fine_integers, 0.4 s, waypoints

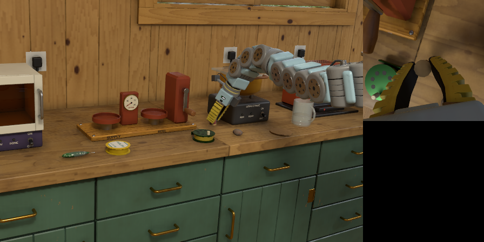R 896 71 50, 38 23 -90, 52 -85 0, 23. Camera -519 1060 550, 82 -49 -29, -50 -86 6
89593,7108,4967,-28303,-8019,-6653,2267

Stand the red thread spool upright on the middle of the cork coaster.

82891,-6219,6495,-29347,-5184,-6840,1680
